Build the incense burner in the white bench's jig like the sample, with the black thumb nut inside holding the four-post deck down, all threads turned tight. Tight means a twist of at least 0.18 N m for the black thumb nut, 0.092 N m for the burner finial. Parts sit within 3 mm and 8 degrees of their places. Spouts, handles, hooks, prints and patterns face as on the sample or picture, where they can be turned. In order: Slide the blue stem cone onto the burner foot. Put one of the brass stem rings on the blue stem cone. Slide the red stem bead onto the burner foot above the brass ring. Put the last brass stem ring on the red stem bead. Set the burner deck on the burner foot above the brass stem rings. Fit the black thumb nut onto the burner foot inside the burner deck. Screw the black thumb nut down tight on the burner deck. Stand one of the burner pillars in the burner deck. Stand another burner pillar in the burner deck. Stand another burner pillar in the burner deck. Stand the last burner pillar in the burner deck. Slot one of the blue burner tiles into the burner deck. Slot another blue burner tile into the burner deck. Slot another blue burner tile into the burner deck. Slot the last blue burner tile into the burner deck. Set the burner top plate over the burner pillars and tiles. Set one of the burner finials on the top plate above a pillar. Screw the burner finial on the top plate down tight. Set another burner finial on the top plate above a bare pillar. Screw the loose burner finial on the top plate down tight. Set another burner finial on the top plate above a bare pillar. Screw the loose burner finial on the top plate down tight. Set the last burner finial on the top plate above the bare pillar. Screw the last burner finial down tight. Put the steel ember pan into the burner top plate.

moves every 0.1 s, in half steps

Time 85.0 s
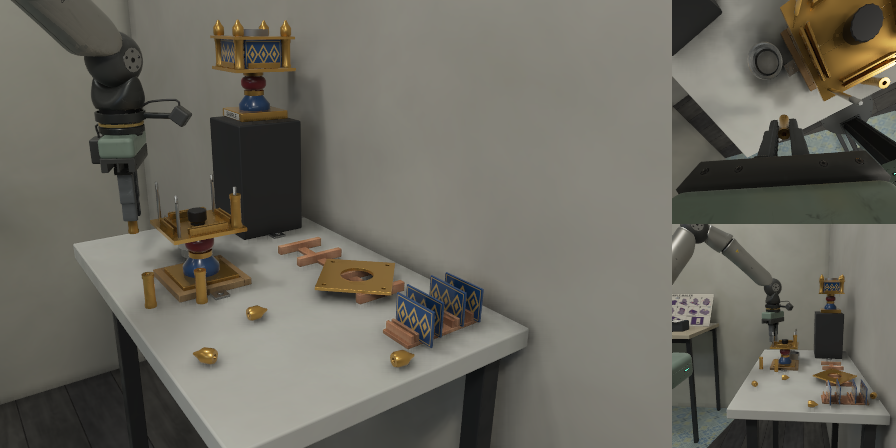C518 R421566461500600500517500401015e388457393

R525408479500484500500
R534414471500484500500
R543428463498484499500
R552442460498486499500
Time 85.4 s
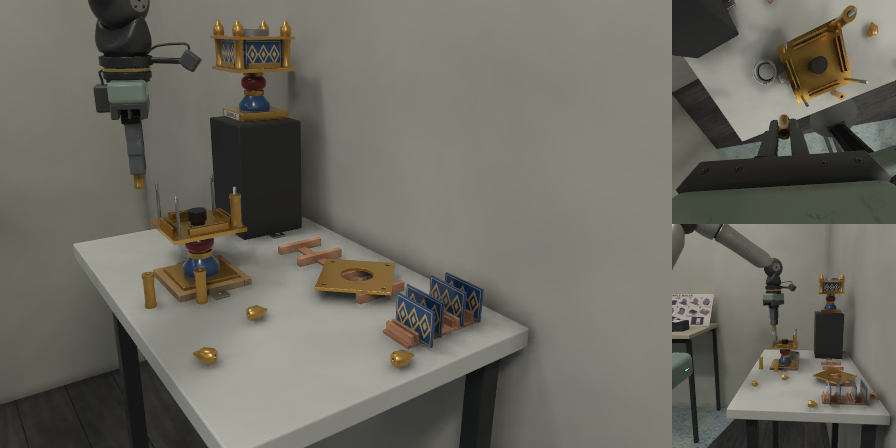C518 R428547455501600501529500404015e389451382

R545464464500488500500
R529494474
R515510489498496499500
R505508497
